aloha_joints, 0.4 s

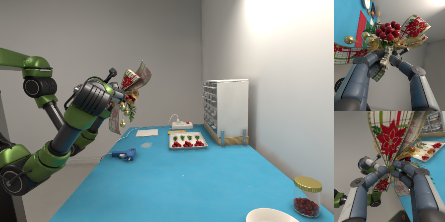R joints 10 39 99 -61 97 -90, 601 -79 325, 25 95 -20, 74 -32 -59, 7, tips 0 -11 143, 12 15 146, -12 9 145. L joints -7 18 123 91 -41 135, 578 -29 316, 42 -90 -6, 11 -2 99, 0, tips 0 6 143, 12 -11 147, -12 -11 147. Torso joints 425. Camera 808 -790 364, -3 99 -17, 100 2 -6
[-0.116, 0.306, 2.149, 1.586, -0.714, 2.351, 0.00, 0.000, 0.006, 0.143, 0.012, -0.011, 0.147, -0.012, -0.011, 0.147, 0.177, 0.680, 1.727, -1.060, 1.698, -1.578, 0.05, 0.000, -0.011, 0.143, 0.012, 0.015, 0.146, -0.012, 0.009, 0.145, 0.425]

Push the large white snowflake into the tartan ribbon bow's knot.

[-0.097, 0.389, 2.178, 1.332, -0.837, 2.686, 0.00, 0.000, -0.022, 0.124, 0.012, 0.016, 0.132, -0.012, 0.016, 0.132, 0.177, 0.681, 1.726, -1.059, 1.698, -1.578, 0.00, 0.000, 0.007, 0.134, 0.012, -0.004, 0.138, -0.012, -0.003, 0.139, 0.425]
